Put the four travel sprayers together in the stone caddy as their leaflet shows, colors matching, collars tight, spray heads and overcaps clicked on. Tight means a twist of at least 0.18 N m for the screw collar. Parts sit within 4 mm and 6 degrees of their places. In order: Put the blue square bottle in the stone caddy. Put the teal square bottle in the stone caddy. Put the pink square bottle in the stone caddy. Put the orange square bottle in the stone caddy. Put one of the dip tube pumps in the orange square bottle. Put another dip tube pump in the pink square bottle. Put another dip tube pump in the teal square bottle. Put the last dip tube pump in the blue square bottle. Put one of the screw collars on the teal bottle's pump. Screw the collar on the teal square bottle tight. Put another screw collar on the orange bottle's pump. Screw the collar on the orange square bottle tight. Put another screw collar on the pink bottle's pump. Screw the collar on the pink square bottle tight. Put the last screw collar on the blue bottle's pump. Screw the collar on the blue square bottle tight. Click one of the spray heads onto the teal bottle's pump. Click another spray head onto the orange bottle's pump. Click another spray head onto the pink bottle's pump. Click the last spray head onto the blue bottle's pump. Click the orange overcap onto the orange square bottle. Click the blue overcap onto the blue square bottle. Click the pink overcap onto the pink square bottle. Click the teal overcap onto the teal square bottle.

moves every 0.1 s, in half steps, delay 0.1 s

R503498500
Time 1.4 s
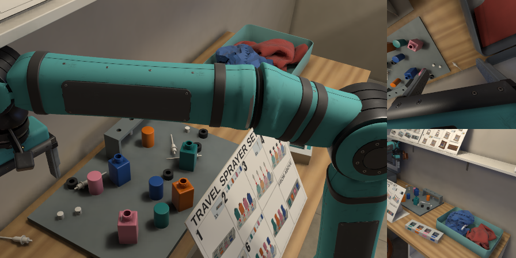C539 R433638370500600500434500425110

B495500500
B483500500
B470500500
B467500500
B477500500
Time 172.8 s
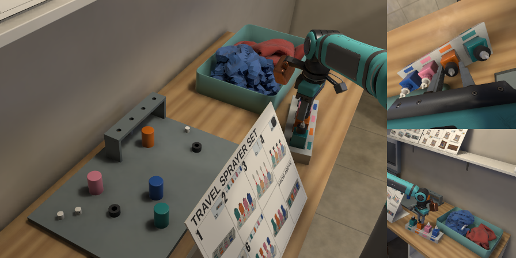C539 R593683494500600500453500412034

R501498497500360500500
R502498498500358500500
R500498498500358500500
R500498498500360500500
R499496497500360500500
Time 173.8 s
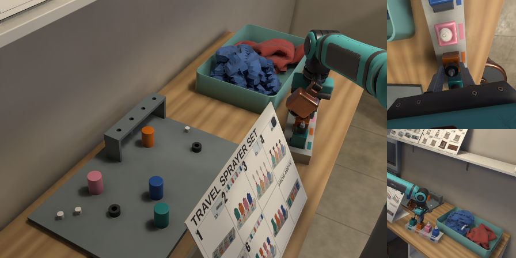C539 R593683494500600500598500479034

R500498498500602500500
R499498498500630500500
R499498498500640500500
R500498497500642500493
R500498497500642500500
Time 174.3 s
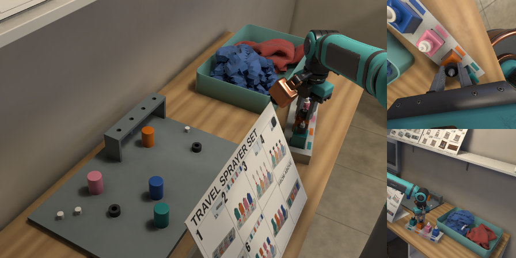C539 R593683494500600500557500418028

R499498497500640500504
R501498498500640500500
R500498496500640500500
R500498496502640500500
R499498496502640499500
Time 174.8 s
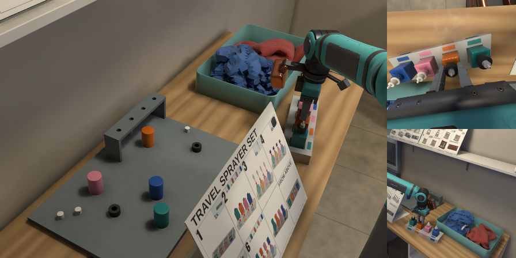C539 R593683494500600499459499409028

R499498498500640500500
R500498497500642500500
R500498497500642500500
R499498497502642501500
R499498498502640500500
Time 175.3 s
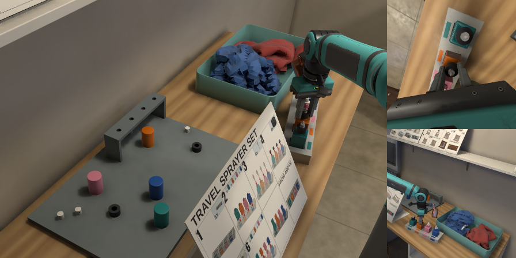C539 R593683494500600500401500487028

R500498498500640500500
R500498498500640500500
R499498498500640500500
R499498498500640500500
R500498497500640500500
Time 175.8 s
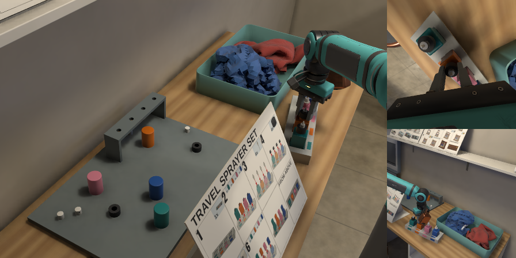C539 R593683494500600500437500577028

R499498497500642500500
R499498497500642500500
R500498498500642500500
R500498498500640500500
R500498498500640500500
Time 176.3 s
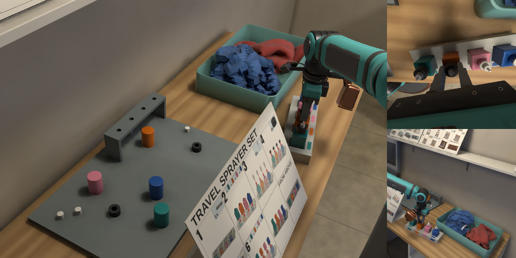C539 R593683494500600500533500594028

R499498498500640500500
R500498497500638500500
R501498499500604500500
R501498498502560501500
hold
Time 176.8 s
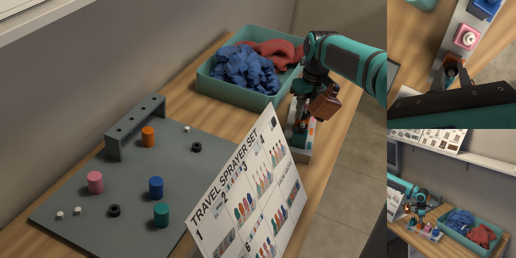C539 R593683494500600500595500531028

hold
R501498498500502500500
hold
hold
R501498498500454500510
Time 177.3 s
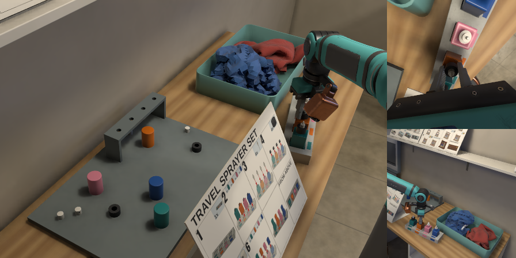C539 R593683494500600500597500526028

R501498498502408501507
R501498498502374501500
R499496497502364501500
R500496497500360500500
R500496497502358499500
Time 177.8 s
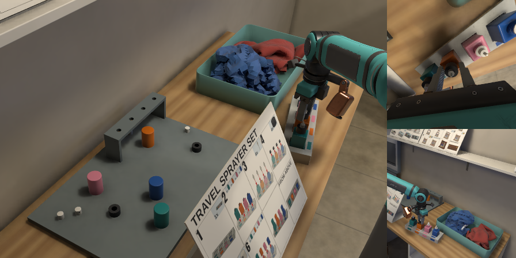C539 R593683494499600500558501582035

R501498497502358499500
R501498496502360499500
R500498496500360500500
R500498498500360500500
R501496498500360500500
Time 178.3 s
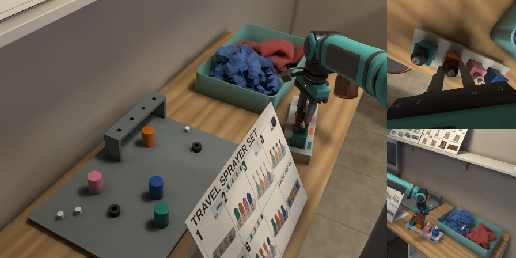C539 R593683494500600500460500592035

R501496498502360501500
R500496497502360501500
R500498497501360502500
R499498498500360500500
R500498498502358500500
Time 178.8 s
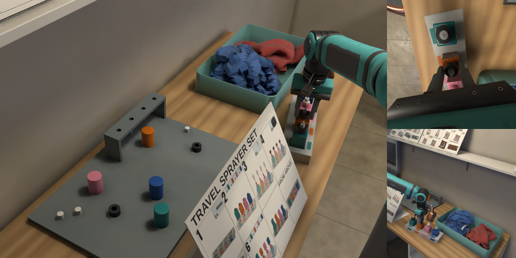C539 R593683494500600499401500515035

R500498498502358500500
R501496496502358502500
R501496496499360502500
R499496497500360500500
R500498497500360500500
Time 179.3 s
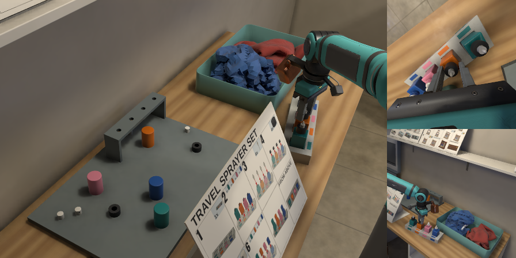C539 R593683494500600500436500423035

R501498497500360500500
R501498497500360500500
R500498498500360500500
R500498498500360500500
R500498498500360502500
